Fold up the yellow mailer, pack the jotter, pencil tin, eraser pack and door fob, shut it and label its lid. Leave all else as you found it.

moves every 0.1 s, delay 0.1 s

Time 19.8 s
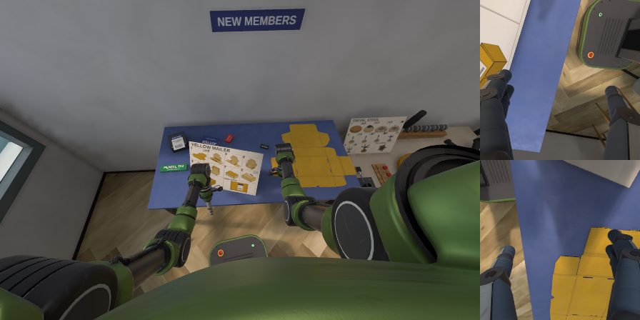C560 R557737349500600500480500598127t500425646i512574647m488574647e552651285 L457737321500600500520500402126t500575645i512426647m488426647e445653257

R500499499 L500499499
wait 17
R499498501502498501500t500501500i500499500m500499500 L498499499502501499500t500499500i500501500m500501500
R495493514508488506500t500509500i500491500m500491500 L489495501512508495500t500491500i500509500m500509500
R490486528515477512500t500512500i500488500m500488500 L478489503523517490500t500488500i500512500m500512500
R485475538516468516500t500511500i500489500m500489500 L470481502526524488500t500489500i500511500m500511500
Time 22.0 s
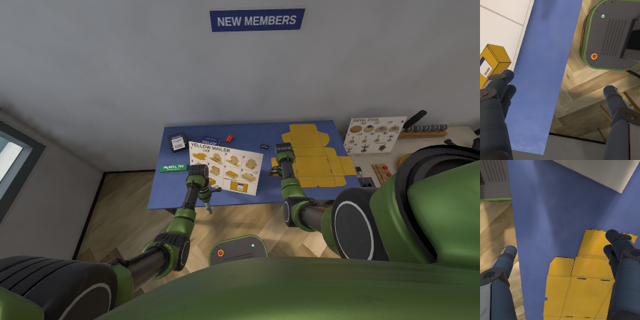C560 R556736352496600505472494596121t500430646i512568647m488568647e552652284 L455736322504600508515507401121t500570646i512432647m488432647e445653254

R483466542514463518500t500510499i500490499m500490499 L467475501524529489500t500489500i500511500m500511500
R481457544510460517500t500511500i500489500m500489500 L467470500518531491500t500489500i500511500m500511500
R481453543507459515500t500511500i500489500m500489500 L467467501514533493500t500489500i500511500m500511500
R480450540507458513500t500512500i500488500m500488500 L467464500510533494500t500489500i500511500m500511500
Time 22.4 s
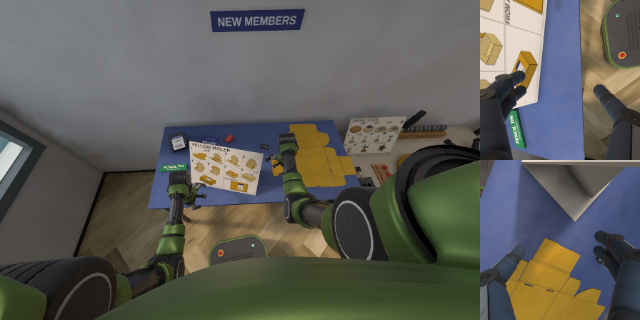C560 R549723369469594513437470571093t500444646i512554647m488554647e552651288 L444727324525592530484534408093t500556646i512446647m488446647e443655240

R480450535508458511500t500511497i500489496m500489496 L467462499508534496500t500489497i500511496m500511496
R480450529509457509500t500511492i500489491m500489491 L467460498508535498500t500489493i500511492m500511492
R480451525510457507500t500513486i500487485m500487485 L467459496509537499500t500488487i500513486m500513486
R480454520511457506500t500512487i500488488m500488488 L466458495510538500500t500488486i500512487m500512487
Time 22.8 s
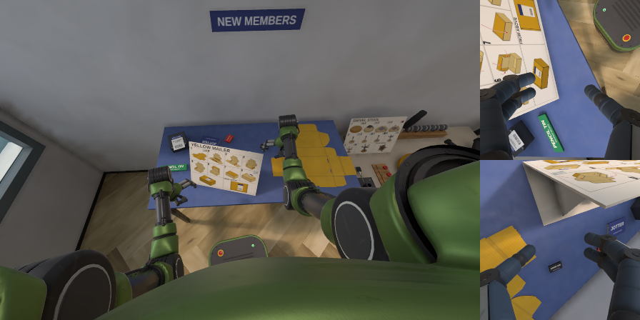C560 R542705380453588501415455527063t500459641i512539641m488539641e552647297 L432713323542587525450546427064t500542641i512460641m488460641e442655238

R482459517512460504500t500504499i500499500m500499500 L466457495511539502500t500494497i500501500m500501500
R488472510508472503500t500509496i500495498m500495498 L465456496511540504500t500490497i500506499m500506499
Rt500501498i500501499m500501499 L467457496511539506500t500498498i500500499m500500499
R499496500t500507495i500494496m500494496 L477470497507527505500t500493496i500507496m500507496
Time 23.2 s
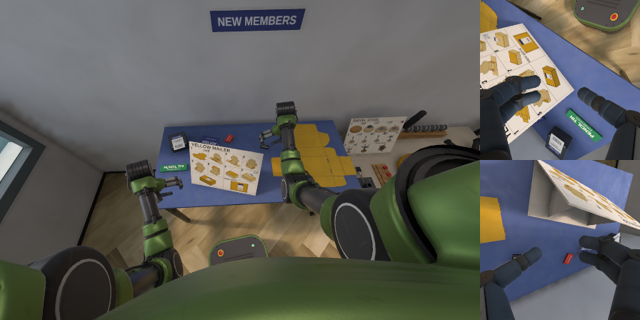C560 R536692386451587490415450484044t500470633i512531634m488531634e550644303 L420697322550586515421551465044t500530633i512469635m488469635e441655241

R500499499501500500500t500515490i500486493m500486493 Lt500486491i500513492m500513492
Rt500499499i500499498m500499498 L498496498501504501500t500501499i500501498m500501498
hold
hold
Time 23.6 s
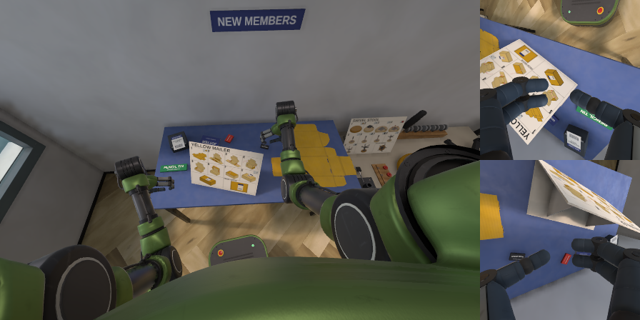C560 R536692386451587490415450482031t500477627i512524629m488524629e550644303 L416692321549587510415550483031t500524628i512476630m488476630e440655243

Lt500504501
hold
L501500499i500499500m500499500
R500499498
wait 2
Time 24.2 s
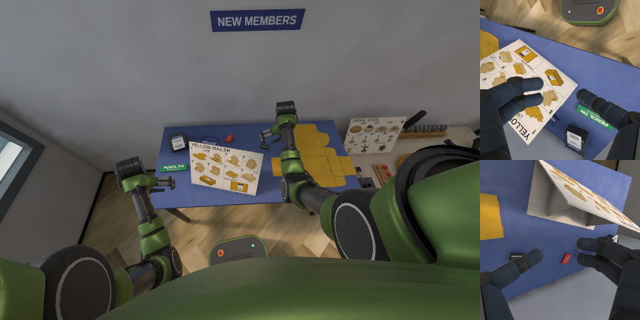C560 R536692386451587490415450483042t500470629i512529630m488529630e550644303 L416692321549587510415550483042t500530630i512471631m488471631e440655242

hold
hold
B500496499
B501490497
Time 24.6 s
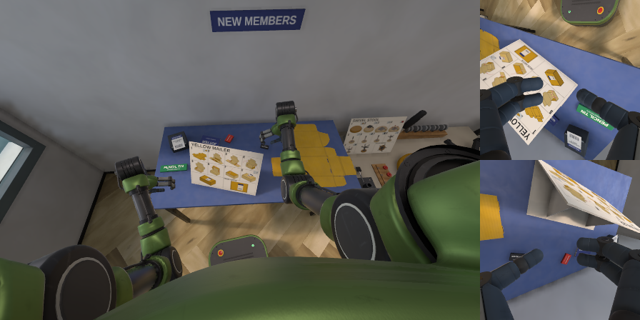C560 R536692386451587490415450483042t500470629i512529630m488529630e551644303 L416692321549587510415550483042t500530630i512471631m488471631e440655242

B502482495
L504498500500500500500 B502475493
B503468491
B503462489
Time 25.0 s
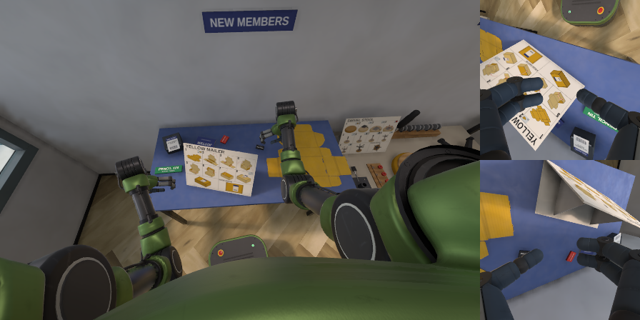C560 R537692387451587490415450483042t500470629i512529630m488529630e552644303 L417692321549586510415550483042t500530630i512471631m488471631e441655243

B504456487
B504450486
B504446484
B504442483
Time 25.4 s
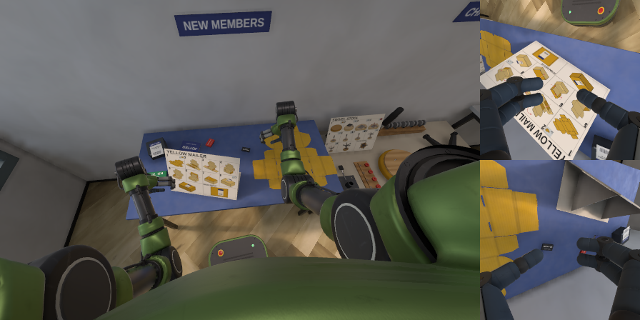C560 R536692386451587490415450483042t500470629i512529630m488529630e551644302 L417692321549586510415550483042t500530630i512471631m488471631e441655242

B504438482
B505435482
B505434481
B505433480
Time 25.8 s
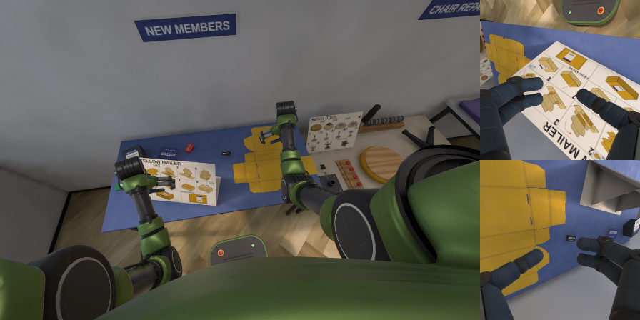C560 R536692386451587490415450483042t500470629i512529630m488529630e550644302 L416692321549587510415550483042t500530630i512471631m488471631e440655242

B505432480
B505432481
B505434481
B505436481
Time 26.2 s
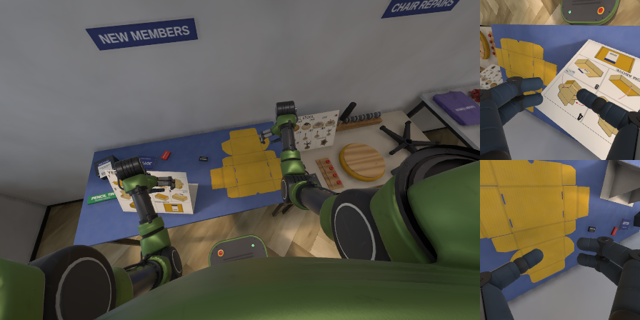C560 R536692386451587490415450483042t500470629i512529630m488529630e550644302 L416692321549587510415550483042t500530630i512471631m488471631e440655242

B505439482
B505443484
B504448485
B504453486
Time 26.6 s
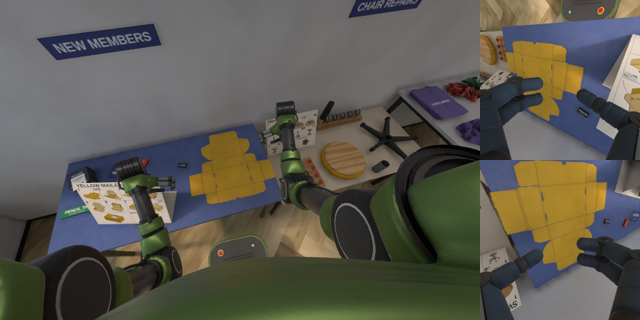C560 R535692386451587490415450483042t500470629i512529630m488529630e549644302 L416692321549587510415550482042t500530630i512471631m488471631e439655242

R498498498 B503458488
B503464490
B502470491
B502477493
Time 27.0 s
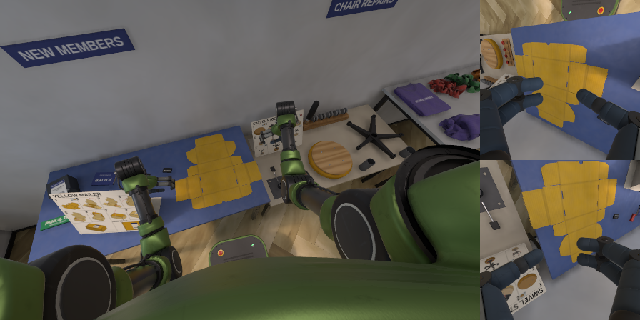C560 R535692386451587490415450483042t500470629i512529630m488529630e547644302 L416692321549587510415550483042t500530630i512471631m488471631e437655241

B501484496
B501492498
hold
hold
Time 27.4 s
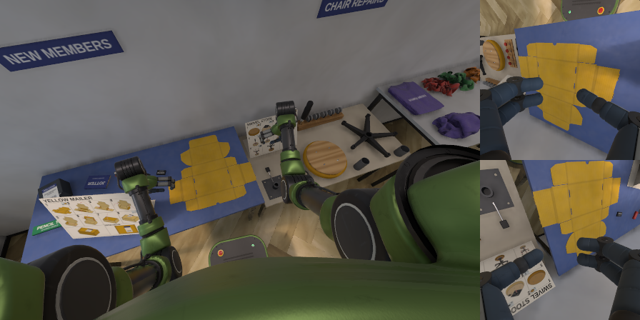C560 R535692386451587490415450483042t500470629i512529630m488529630e549644302 L415692321549587510415550483042t500530630i512471631m488471631e438655242

hold
hold
hold
hold
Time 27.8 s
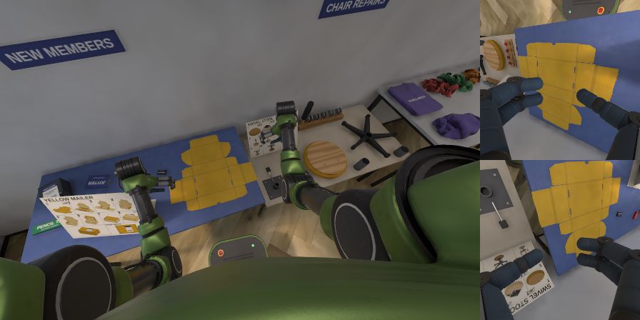C560 R536692386451587490415450483042t500470629i512529630m488529630e551644303 L416692321549587510415550483042t500530630i512471631m488471631e440655243

R501501499 L501501499
R500505499e500505501 L500506499e499506501
R499512499e500513501 L499513499e499513501
R499520498e500520501 L499520499e499521501
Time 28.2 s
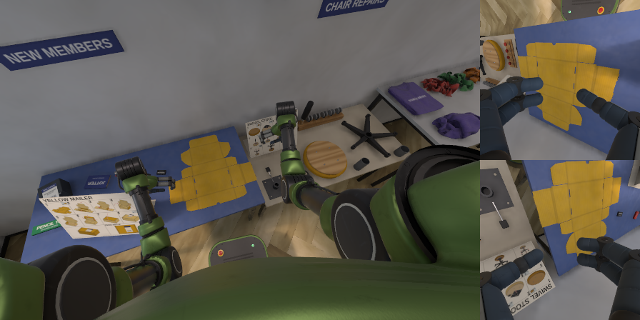C560 R536692386451587490415450483042t500470629i512529630m488529630e550644302 L416692321549587510415550483042t500530630i512471631m488471631e440655242

R500526499e500523501 L500526499e500524501
R500529499e500524501 L500528499e500525500
R501528499e500524501 L501528499e500525500
R501526499e500524501 L500526499e500525501
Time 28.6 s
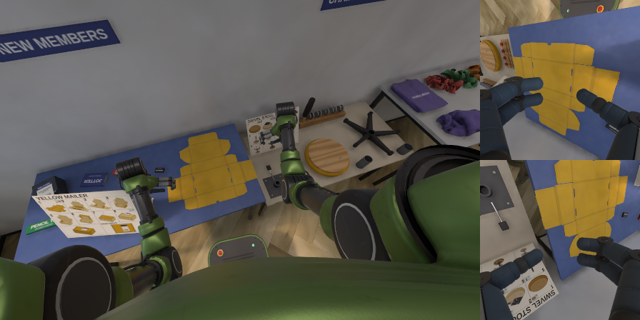C560 R536694386451587490415450483042t500470629i512529630m488529630e550644302 L416694321549587510415550483042t500530630i512471631m488471631e440655242

R500524499e500524501 L500525499e500525501
R500524499e500524501 L500524499e500525501
R500523499e500524501 L500524499e500525501
R500523499e500524501 L500524499e499525501
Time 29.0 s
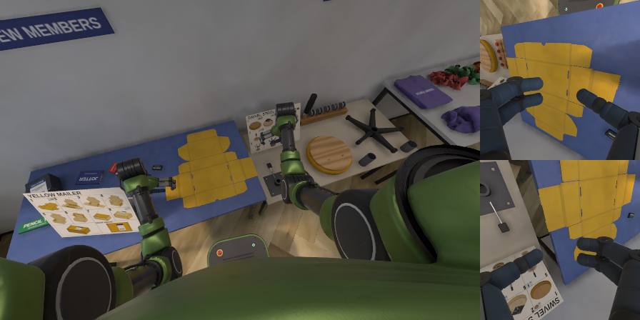C560 R536694386451587490415450483042t500470629i512529630m488529630e550644302 L416694321549587510415550483042t500530630i512471631m488471631e440655242

R500523499e500524501 L500523499e499525501
R500523499e500524501 L500523499e499525501
R500524499e500524501 L500523499e499525501
R500524499e500524501 L500524499e499525501
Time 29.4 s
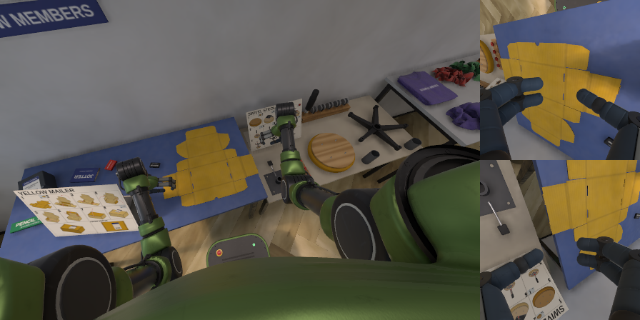C560 R536694386451587490415450483042t500470629i512529630m488529630e550644302 L416694321549587510415550483042t500530630i512471631m488471631e440655242

R500522499e500524502 L500522499e499525502
R500517499e500524502 L500518499e499525502
R500510499e500517502 L500511499e499518502
hold
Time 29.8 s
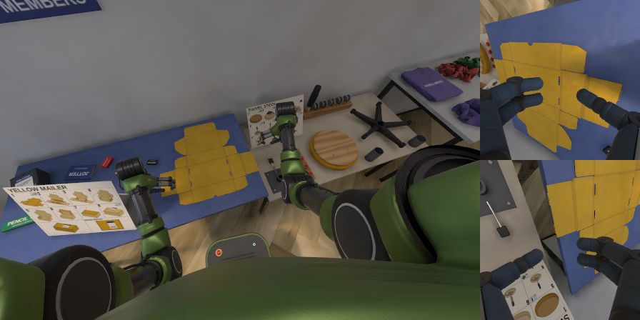C560 R536692386451587490415450483042t500470629i512529630m488529630e550643302 L416692321549587510415550483042t500530630i512471631m488471631e440654242

hold
hold
hold
hold
R487521491498497507500 L485515511499499501500
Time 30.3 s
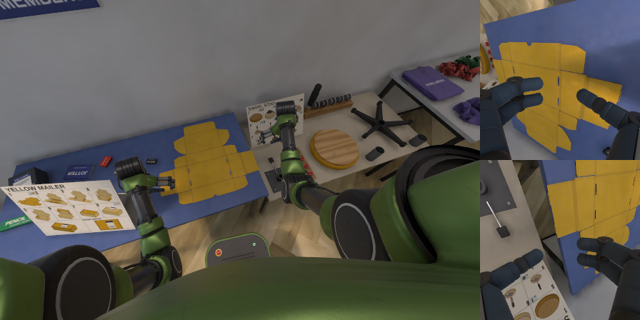C560 R536691386451587490415450483042t500470629i512529630m488529630e550644303 L416692321549587510415550483042t500530630i512471631m488471631e440655243

R473542483496494513500 L468529523498498501500
R463558476495493518500 L456540531498497501500
R463556478496494518500 L454542533499496501500
R474539483497497513500 L453542531501495501500
